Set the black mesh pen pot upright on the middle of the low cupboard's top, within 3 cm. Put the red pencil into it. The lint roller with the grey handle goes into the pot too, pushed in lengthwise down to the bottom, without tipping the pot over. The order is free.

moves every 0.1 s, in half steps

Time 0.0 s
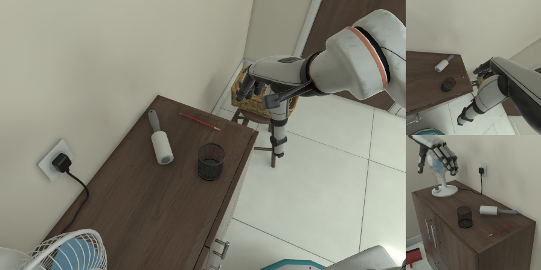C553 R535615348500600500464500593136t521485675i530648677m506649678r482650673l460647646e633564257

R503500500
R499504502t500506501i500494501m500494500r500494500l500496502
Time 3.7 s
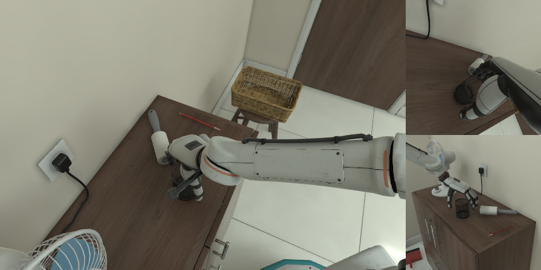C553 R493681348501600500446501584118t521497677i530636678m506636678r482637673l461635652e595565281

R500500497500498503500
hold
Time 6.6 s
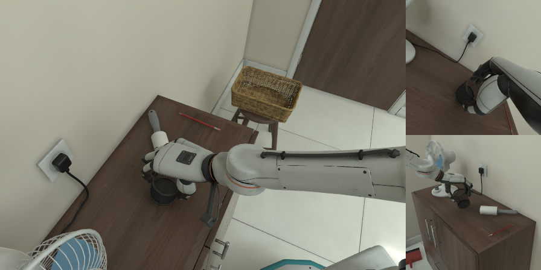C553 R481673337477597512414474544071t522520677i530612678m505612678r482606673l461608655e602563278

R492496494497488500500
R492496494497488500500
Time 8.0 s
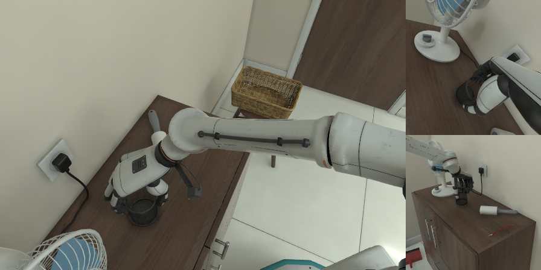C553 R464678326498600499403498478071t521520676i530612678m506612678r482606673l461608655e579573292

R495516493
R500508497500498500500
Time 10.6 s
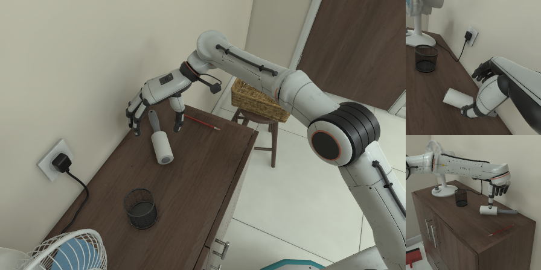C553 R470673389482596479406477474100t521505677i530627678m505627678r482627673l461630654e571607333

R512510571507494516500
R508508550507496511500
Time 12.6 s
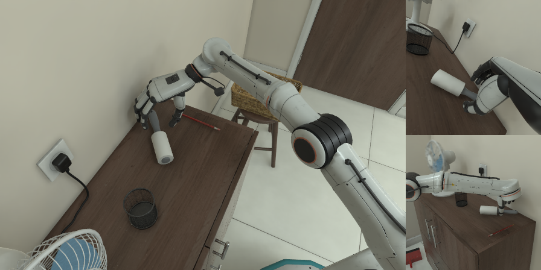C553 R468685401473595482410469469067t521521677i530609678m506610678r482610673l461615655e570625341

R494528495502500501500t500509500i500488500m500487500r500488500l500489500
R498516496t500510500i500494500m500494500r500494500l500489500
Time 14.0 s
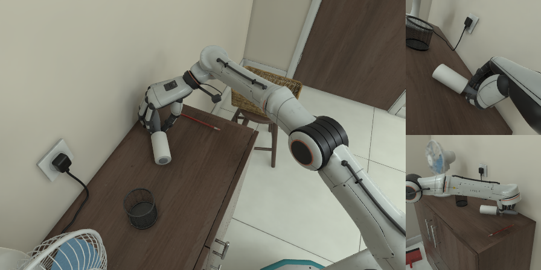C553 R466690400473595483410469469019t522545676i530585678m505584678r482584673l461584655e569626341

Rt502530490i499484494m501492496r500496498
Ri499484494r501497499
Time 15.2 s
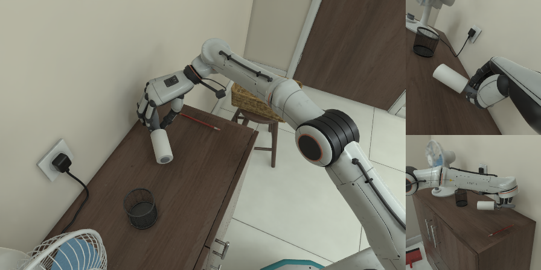C553 R468679395469594485415466459016t523547676i530585678m506584678r483584673l461582655e571618339

R520424434518472520500
R525424422523466526500
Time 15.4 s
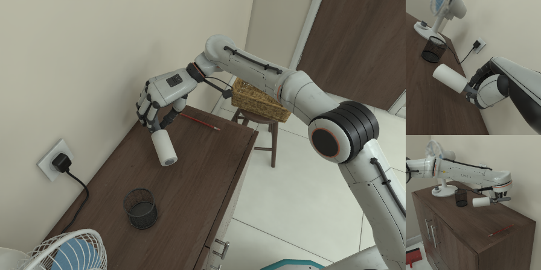C553 R469671388463592489424463447016t523547676i530585678m506584678r483584673l461582655e573607334

R527422413526464531500
R528422412528464533500
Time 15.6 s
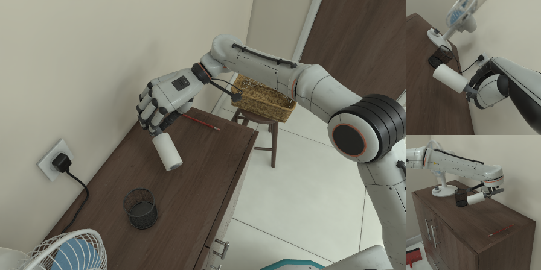C553 R471662379452588494436461433016t523547676i530585678m506584678r483584673l461582655e577596328

R529422410529466534500
R529424410529468537500t500527491
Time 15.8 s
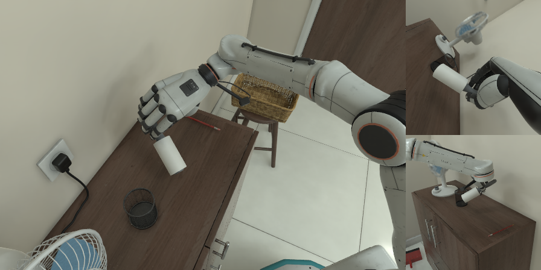C553 R474653369441581499451462422016t523547676i530585678m506584678r483584673l461582655e581586320

R529426410531468541500
R528428412534470541500
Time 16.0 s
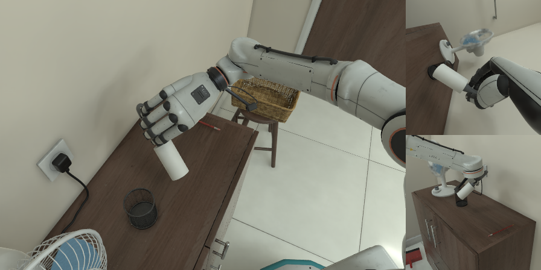C553 R476645360429570502465467412017t522547676i530585678m506584678r483584673l461582655e587578312

R527430413534474541500
R524432411534474543500
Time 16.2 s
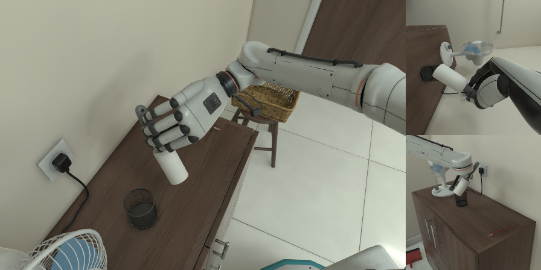C553 R478637350418557504478475406017t522547676i530585678m506584678r483584673l461582655e592572304

R513450418533474545500
R498470423533474545500
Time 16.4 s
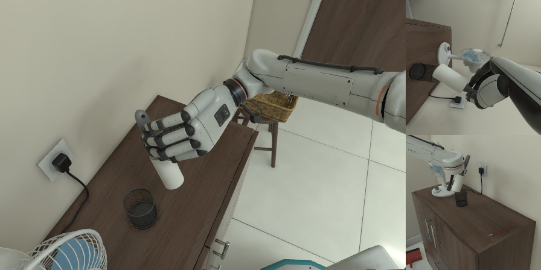C553 R478631341409541503490486401017t522547676i530585678m506584678r483584673l461582655e596568297

R480494430530476542500
R467514439525476539500
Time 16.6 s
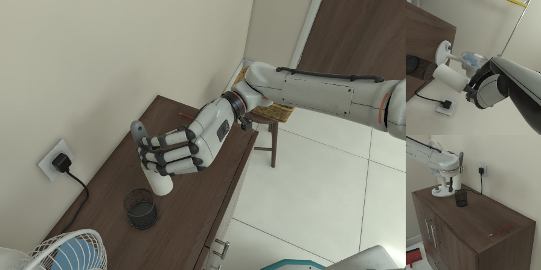C553 R475630333404527499500497400016t522547676i530585678m506584678r483584673l461582655e597567295

R461528453520478532500
R461534466514484524500
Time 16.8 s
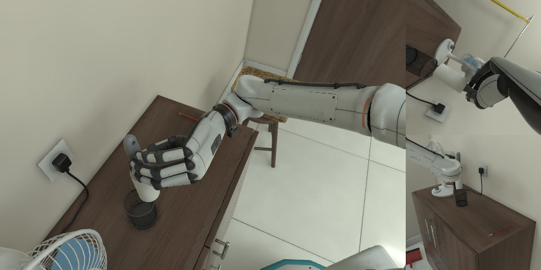C553 R470633329401516494507504400016t523547676i530585678m506584678r483584673l461582655e593569297

R469528475509488518500
R481518485504494511500t499527490
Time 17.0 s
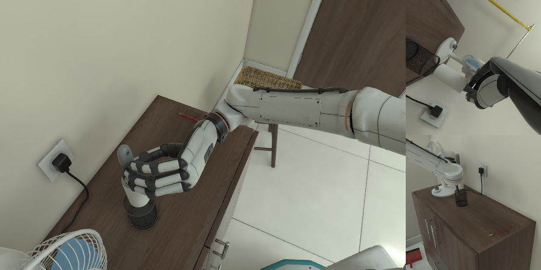C553 R467636326401510490510508401016t523547676i530585678m506584678r483584673l461582655e589571299

R495508493503496505500
R503502497502498501500
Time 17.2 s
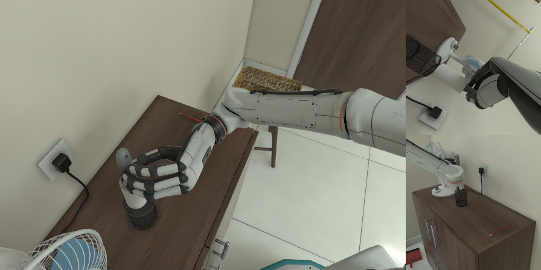C553 R466637325401509490511509401016t522547676i530585678m506584678r483584673l461582655e588572300

hold
hold
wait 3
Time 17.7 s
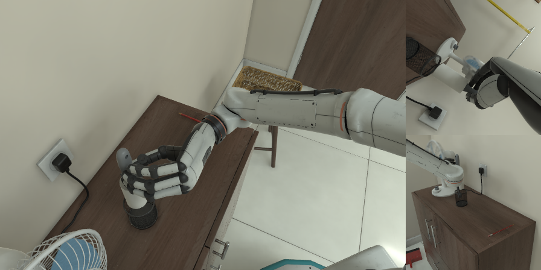C553 R466637325401509489511509401016t522547676i530585678m506584678r483584673l461582655e588572300

R502496501
hold
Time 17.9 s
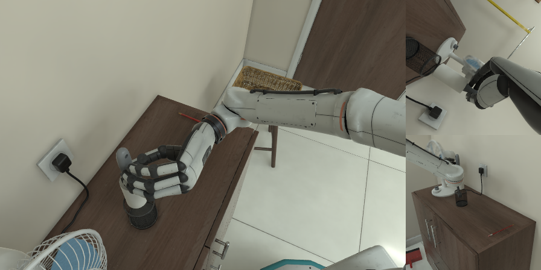C553 R466637326401509489511509401016t522547676i530585678m506584678r483584673l461582655e588572300

R503498500
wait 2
R503502500t498526491
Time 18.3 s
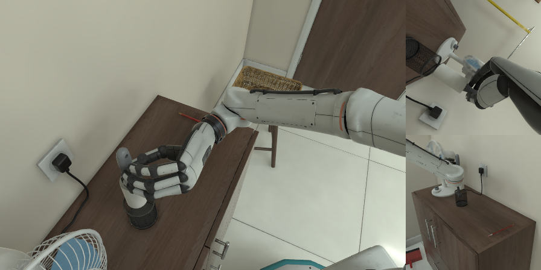C553 R466637326401509489511509401016t522547676i530585678m506584678r483584673l461582655e588572300

R501510498501500498500
R498524499503500497500
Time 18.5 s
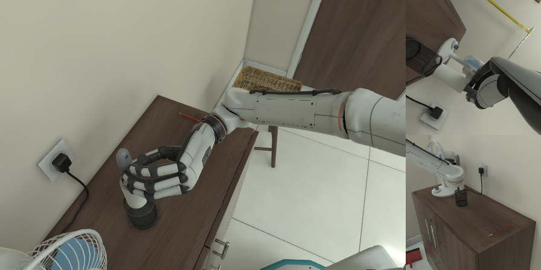C553 R466638326401510489511509401016t522547676i530585678m506584678r483584673l461582655e588572300

R498538499503500497500
R498552499
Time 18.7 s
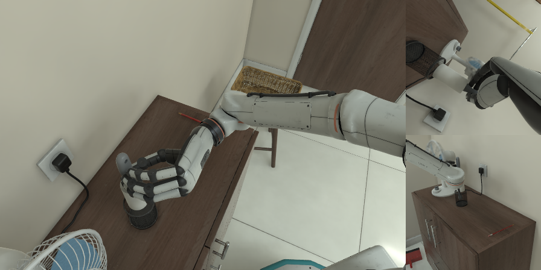C553 R466641326401511489512510401016t522547676i530585678m506584678r483584673l461582655e586573302

R498558499
R494562501
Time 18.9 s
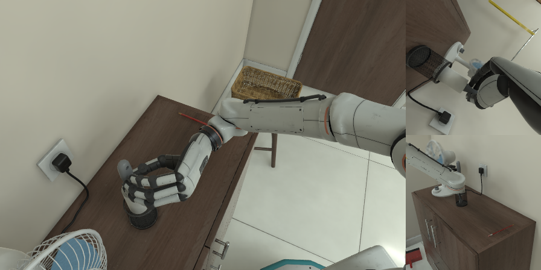C553 R465649326401511489512510401016t522547676i530585678m506584678r483584673l461582655e584575304

R492562501
R493552499
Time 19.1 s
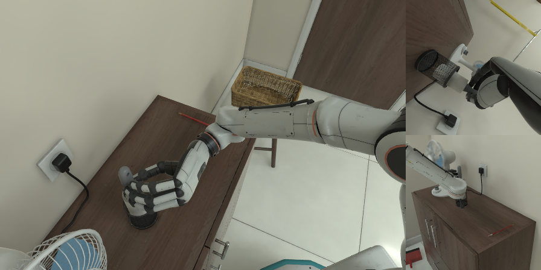C553 R464657326401511489512510401016t522547676i530585678m506584678r483584673l461582655e580578307

R496540499
R498530499
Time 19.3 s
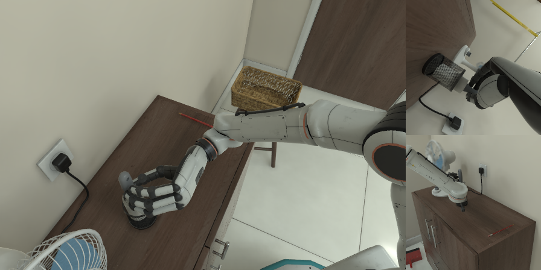C553 R463662326401511489512510401016t522547676i530585678m506584678r483584673l461582655e578580309

R501524498
R504514498
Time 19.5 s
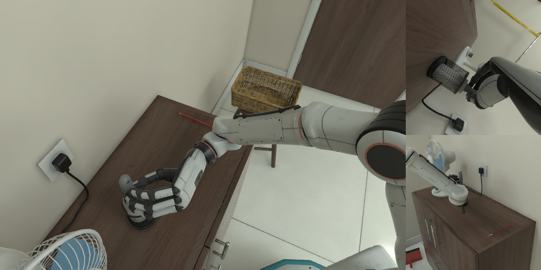C553 R463665326401511489512510401016t522547676i530585678m506584678r483584673l461582655e577581310

R504508498
hold
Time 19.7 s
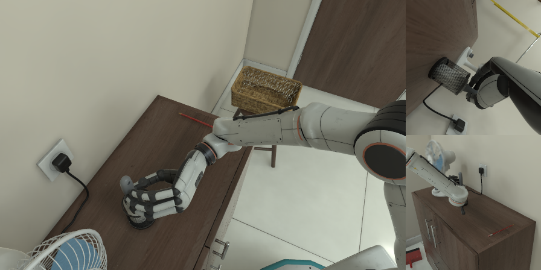C553 R463666326401511490512510401016t522547676i529585678m506584678r483584673l461582655e577582310

hold
Rt498520494i500485495m500493497r500497499
R503498500t499507498i500495498m500497499r500499500
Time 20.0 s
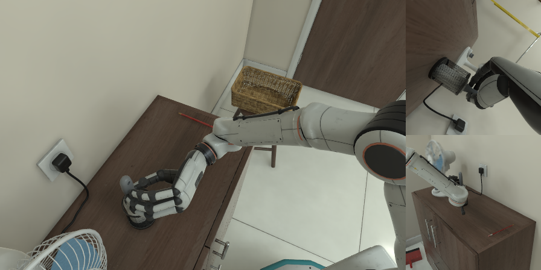C553 R463666326401511490511510401017t522546676i530585678m505584678r482584673l461582655e577582310

Rt500499500i500501500m500501500r500501500l500501500
R504496498i500501500m500502500r500502500l500502500
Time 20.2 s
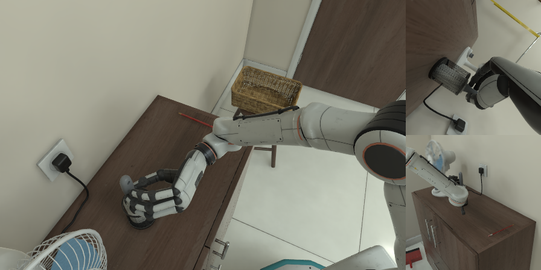C553 R463666326401511490512510401020t522545676i530586678m505585678r482584673l461582655e577582310

R508494499t500499500i500502500m500502500r500502500l500503500
R516492500t500498500i500502500m500502500r500503500l500503500
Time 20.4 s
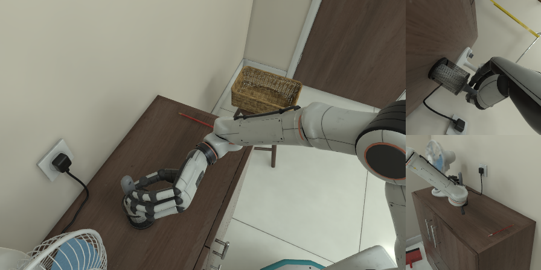C553 R464665326401511490511510401022t522544676i530587679m505586678r482586673l461584655e577581310

R527488501t500495500i500507500m500507500r500507500l500507500
R537484502t500489500i500511500m500512500r500511499l500515500
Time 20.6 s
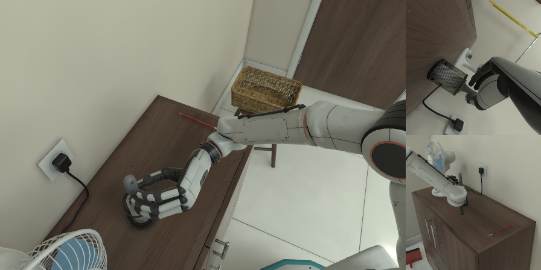C553 R467664326401511490512510401029t522541676i530592679m505591678r482590673l461588655e579580310

R542482503t500486500i500514499m500515499r500511499l501514500
R540484502i500511499m500512499r500513500l500517500
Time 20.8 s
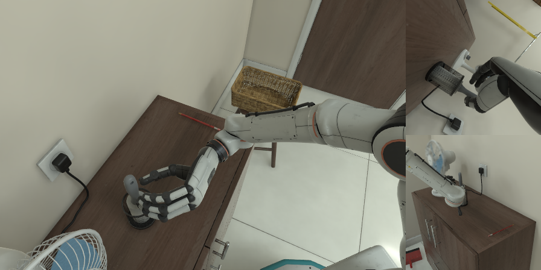C553 R471662327401511490511510401048t522531676i530601678m505601678r482598672l461599655e582578309

R532488502
R520492501m500502500
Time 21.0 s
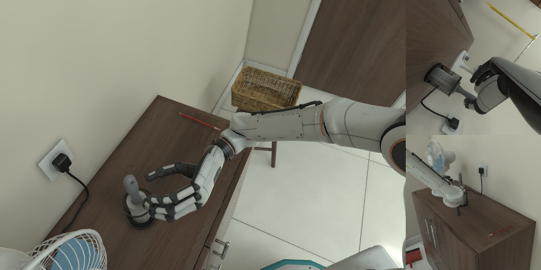C553 R474662327401511490511510401055t522529676i530604678m505605677r482605673l461608656e584577308

R508496499
hold
R503498500
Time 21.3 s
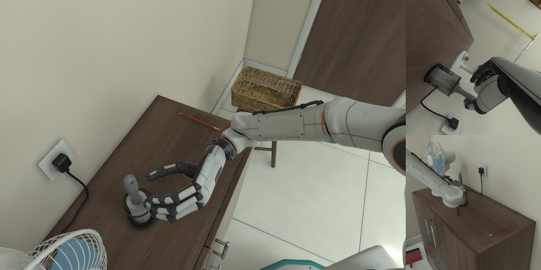C553 R475661327401511490511510401055t522528676i530605678m505605678r482605673l461608655e584577308

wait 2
Rt499496501i499506502m500494497r500499499
Rt499482503i497521503m501476482r501481491l502491498
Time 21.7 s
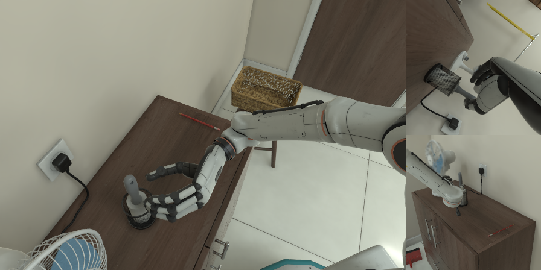C553 R475661327401511490512510401056t521527677i530606678m505603677r482605673l461608655e584577308

Rt500472502i494529501m502459454r502458466l506468486
Rt500464498i493534497m503468442r503456439l510448457
